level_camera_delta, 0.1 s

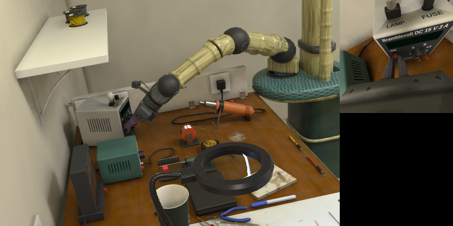R -243 643 1292, -75 64 14, 19 1 98, 11. Camera 726, -6 43 90, 99 14 0

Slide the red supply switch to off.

R500500500500500500516
